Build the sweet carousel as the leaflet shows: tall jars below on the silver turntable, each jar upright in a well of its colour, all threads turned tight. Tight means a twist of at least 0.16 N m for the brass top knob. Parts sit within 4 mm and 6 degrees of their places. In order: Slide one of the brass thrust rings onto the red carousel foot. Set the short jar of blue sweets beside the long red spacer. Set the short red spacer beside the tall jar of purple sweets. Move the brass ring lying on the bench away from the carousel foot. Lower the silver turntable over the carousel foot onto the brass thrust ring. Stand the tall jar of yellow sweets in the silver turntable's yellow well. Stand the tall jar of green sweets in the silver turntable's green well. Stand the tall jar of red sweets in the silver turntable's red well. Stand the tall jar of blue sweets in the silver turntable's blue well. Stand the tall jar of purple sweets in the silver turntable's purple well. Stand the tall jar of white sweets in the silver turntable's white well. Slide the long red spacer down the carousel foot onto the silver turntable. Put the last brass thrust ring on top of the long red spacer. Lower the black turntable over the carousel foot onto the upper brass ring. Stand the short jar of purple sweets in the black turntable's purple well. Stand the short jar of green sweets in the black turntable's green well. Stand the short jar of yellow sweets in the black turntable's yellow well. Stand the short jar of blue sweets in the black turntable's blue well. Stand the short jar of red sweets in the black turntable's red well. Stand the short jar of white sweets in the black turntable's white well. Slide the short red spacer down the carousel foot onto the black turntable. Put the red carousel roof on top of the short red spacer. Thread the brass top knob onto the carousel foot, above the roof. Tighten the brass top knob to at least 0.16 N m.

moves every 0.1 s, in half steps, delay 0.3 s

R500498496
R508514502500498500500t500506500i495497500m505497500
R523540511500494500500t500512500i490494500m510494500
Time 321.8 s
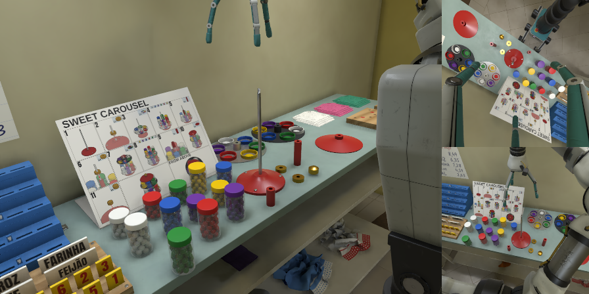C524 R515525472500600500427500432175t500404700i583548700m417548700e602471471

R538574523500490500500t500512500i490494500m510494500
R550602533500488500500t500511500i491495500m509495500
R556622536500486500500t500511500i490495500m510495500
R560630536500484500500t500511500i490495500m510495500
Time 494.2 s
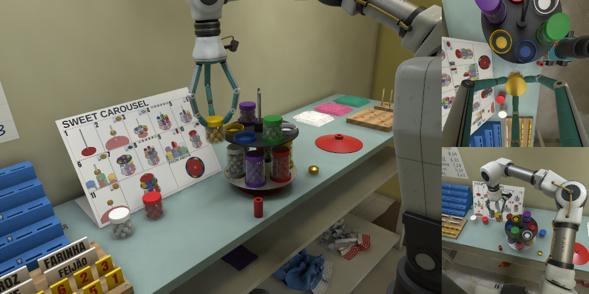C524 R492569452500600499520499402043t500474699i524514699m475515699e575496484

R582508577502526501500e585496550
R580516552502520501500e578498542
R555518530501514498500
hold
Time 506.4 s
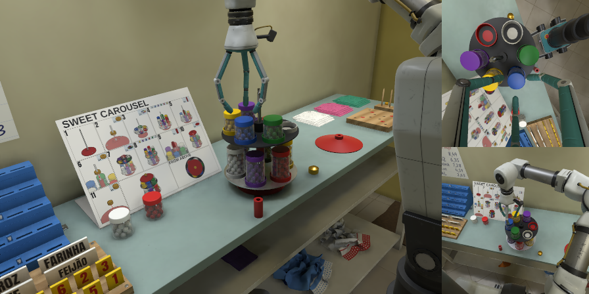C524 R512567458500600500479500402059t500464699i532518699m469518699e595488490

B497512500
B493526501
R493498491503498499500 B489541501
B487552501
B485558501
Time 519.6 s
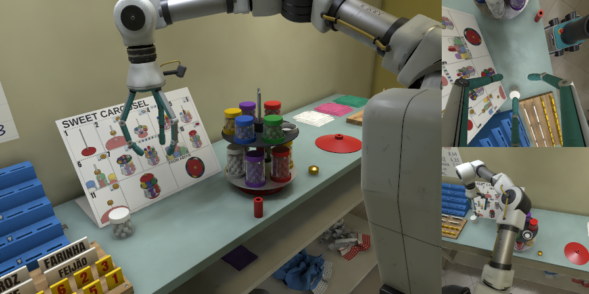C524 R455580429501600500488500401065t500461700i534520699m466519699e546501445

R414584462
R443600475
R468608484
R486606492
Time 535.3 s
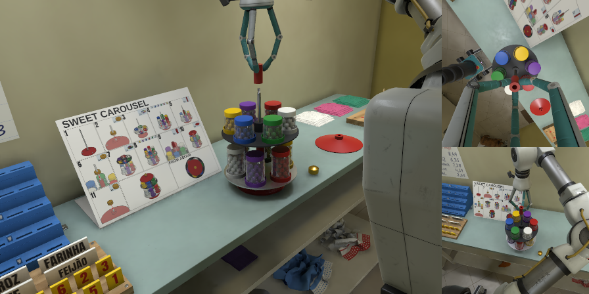C524 R523544472500600500537500593017t500483699i513507699m487507699e607497461

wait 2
R500500496
R499504497
R501508498499500497500
R502512501
R502512501
R501514498
R501512498
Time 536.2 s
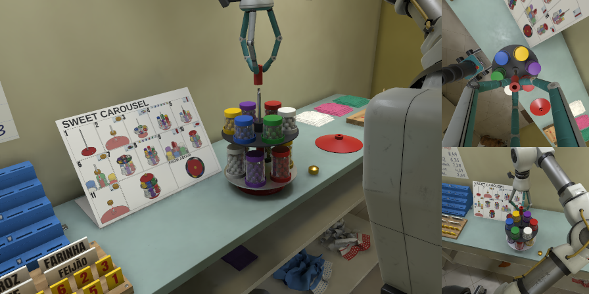C524 R523545472501600500537500593017t500483699i513507699m487507699e607497461

R500512496
R499510497
R500510496
R500510496
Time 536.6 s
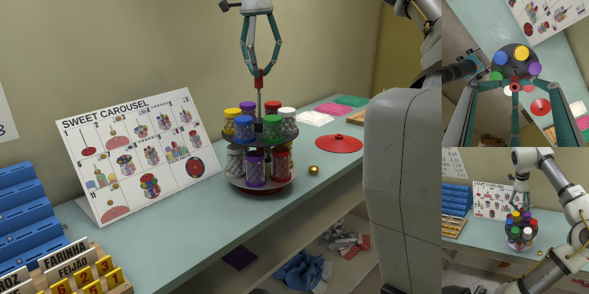C524 R523548473501600500537500593017t500483699i513507699m487507699e607498462

R500512496
R499512497
R499512497
R501508498
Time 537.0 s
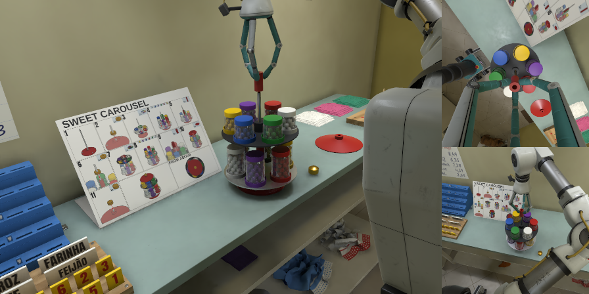C524 R523550472502600500537500593017t500483699i513507699m487507699e608499462

hold
hold
hold
R500536496
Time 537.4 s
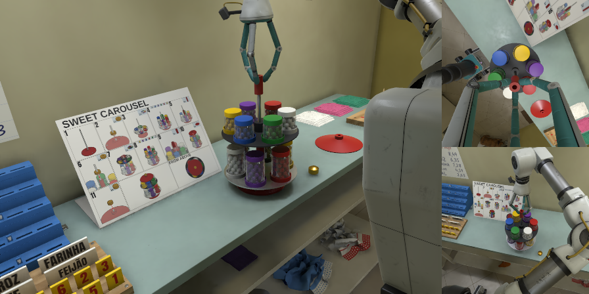C524 R523552473501600500537500593017t500483699i513507699m487507699e608500463

R500572496e512532512
R500602496e515542515
R499604497i488491495m513489494e513542515
R500584496e510532511
R500556496e509526509
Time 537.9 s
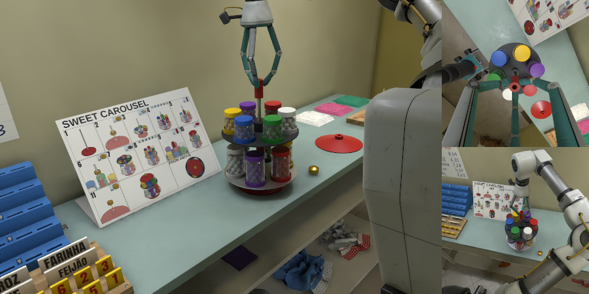C524 R523557472502600500537499593017t500483699i513507699m487507699e609502464

R500528496e507516505
R500512496t500508497i493493497m508493496
hold
hold
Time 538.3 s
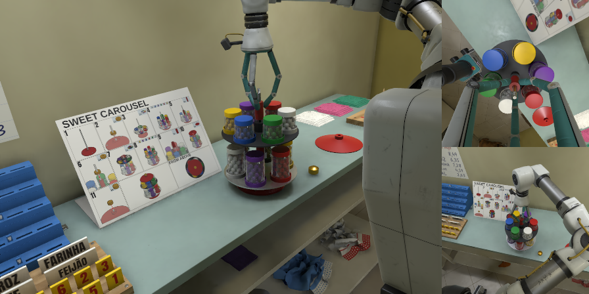C524 R523571473502600500537500593017t500483699i513507699m487506699e610507465

Rt500508498
hold
Rt500507499i494495498m507494498
R500498496498502499500t500502499i498498499m502498499
Rt500499500i501500500m499500500
Ri501501500m499500500
R499494497500500500500t500498500i501501500m498501500
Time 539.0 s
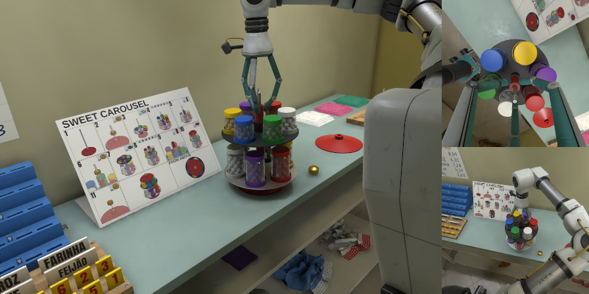C524 R523573472501600500537500593018t500483699i513507699m487507699e610508466

R499464497500498500500t500497500i502501500m498501500
R501426498t500494500i506503500m493504500
R513394501t500488500i511506500m489507500
R530384502i510506500m490506500e518464484
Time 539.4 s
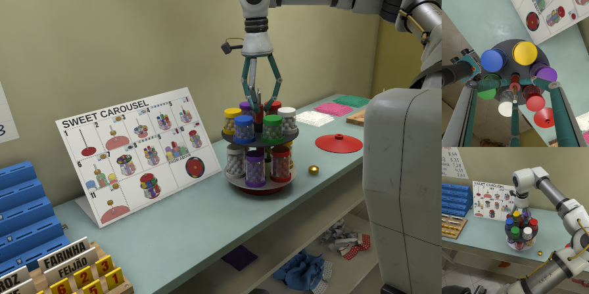C524 R523573472502600499538500593022t500482699i515509699m485508699e610508466

R564420509500504500500t500494501e552484486
R595468518500508500500e586508488
R614520524500510500500m499501500
R620552531500510500500
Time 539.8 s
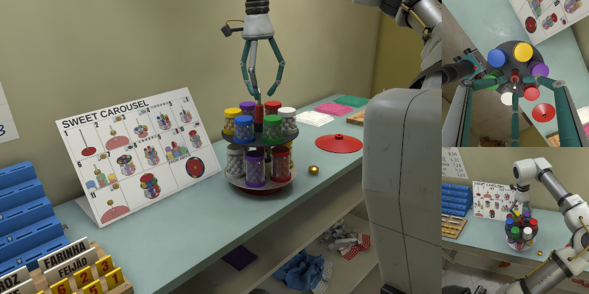C524 R525560473502600499537500593044t500470699i525514699m475514699e610504464

R616568540500510500500
R610576548500510500500
R602578560500510500500
R595578568500508500500
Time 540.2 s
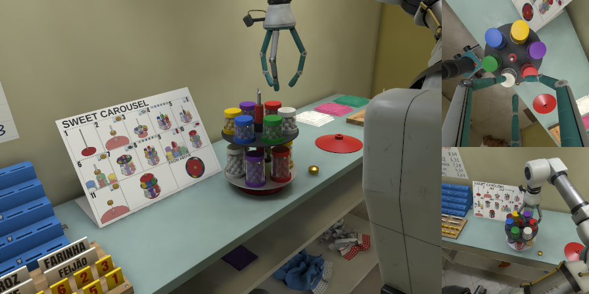C524 R540559477501600499541501591049t500469700i527515699m473516699e625507462

R589578576501508498500e565552483
R585578581501508498500e556542481
R584578583503508499500
R583578585503510499500
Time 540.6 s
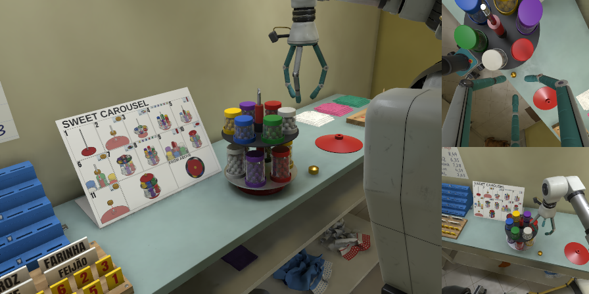C524 R557571486500600498546501589049t500469700i527515699m473516699e639517460

R583580585502510501500
R585580585502510501500
R584578587502508501500
R585578585503508499500
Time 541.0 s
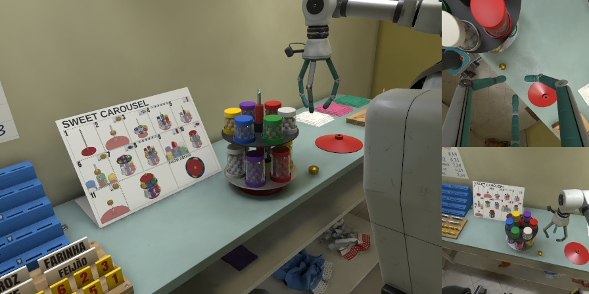C524 R570584499501600499550501587049t500469700i527515699m473516699e647524458

R583578585503508499500
R583578585503508499500
R583578585502510501500e495516507
R581578584502508501500e484514512
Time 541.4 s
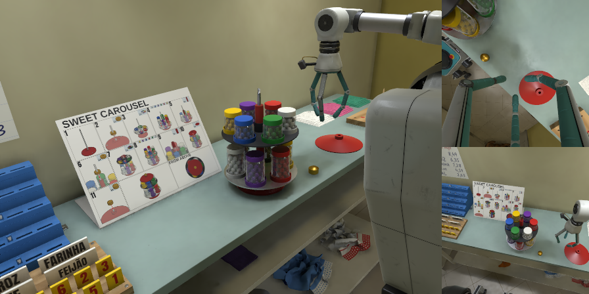C524 R583597513500600499554501584049t500469700i527515699m473516699e651529456

R571574573502508501500e482510512
R556568555503506499500e478514514
R536546533
R518524514
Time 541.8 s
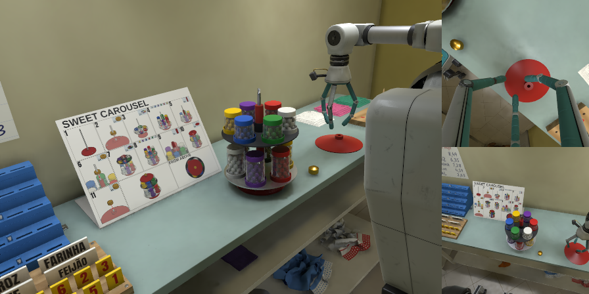C524 R596609527500600498558501582049t500469700i527515699m473516699e651532457

hold
R501500498
hold
hold
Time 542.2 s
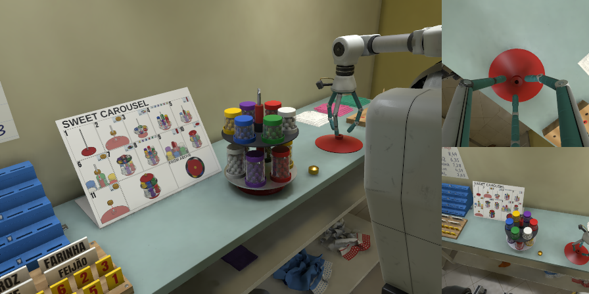C524 R603619534500600499560501580049t500469700i527515699m473516699e649534458

R499508497t500503500i498499500m502499500
R499520497t500505500i496498500m504498500
R498528499502500501500t500505500
R498526499t500505500i496498500m504498500
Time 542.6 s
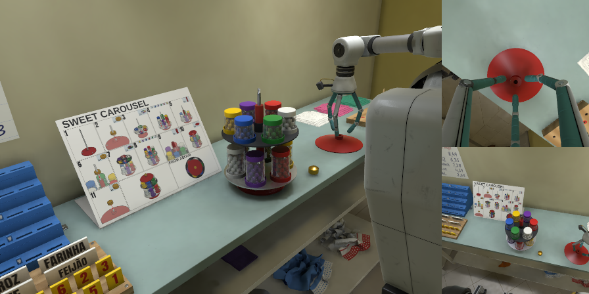C524 R603619535500600499560500580049t500469700i527515699m473516699e649534458

R499516497t500505500i496498500m504498500
R499508497t500505500i496498500m503498500
Rt500505500i496498500m503498500
Rt500505500i496498500m503498500
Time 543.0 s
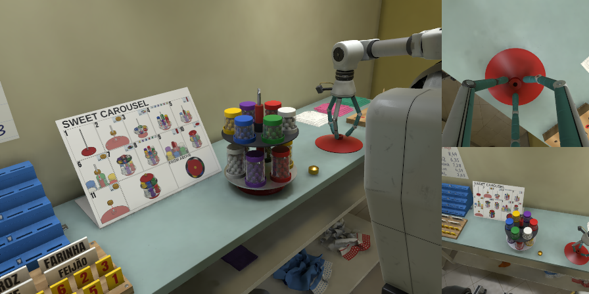C524 R603623535500600500560500580039t500475700i523513699m477514699e648535458

Rt500501500i497498501m503498501
Rt500499500i497498501m503498501
Ri496497500m504498500
Rt500505499i495497498m505497498
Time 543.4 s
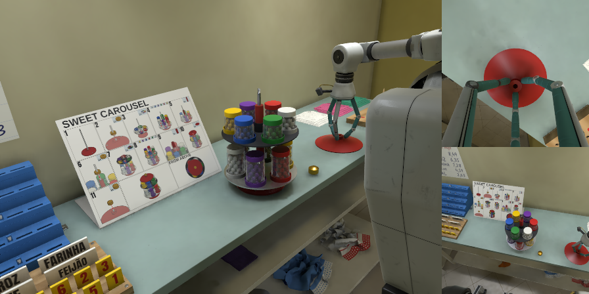C524 R603624535500600500560500580028t500481700i518511699m481511699e648535458

Rt500513496i485491494m515491494
R500490496t500521493i475486489m525486490
R500458496t500522492i472484487m528485488
R500420496i472484487
R500382496
R498360495i472483487
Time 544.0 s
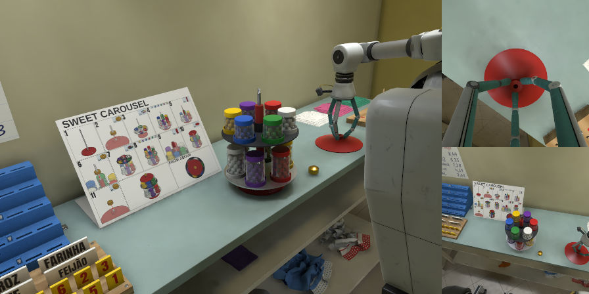C524 R603624535500600500560500580023t500483699i516509700m484509699e648535458

R498348495
R493344490e486458502
R478348480e484452502
R461356465e481454505
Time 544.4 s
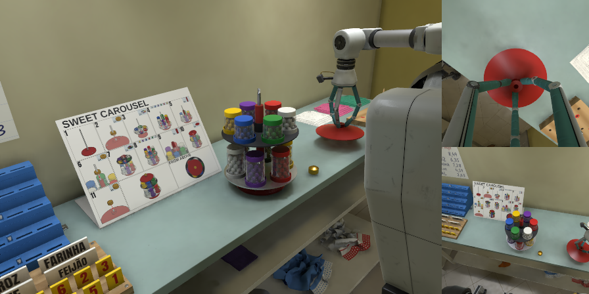C524 R603610535500600500560500580022t500484698i516509699m484509699e650532457

R436376446m528487488
R420396430
R405412419
R396422413
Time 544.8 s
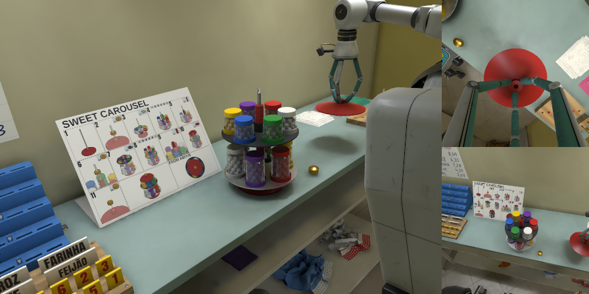C524 R600587533499600500560500580022t500484698i516509699m484509699e649525457

R393428411
R391432410e466464509
R391432410
R392432409
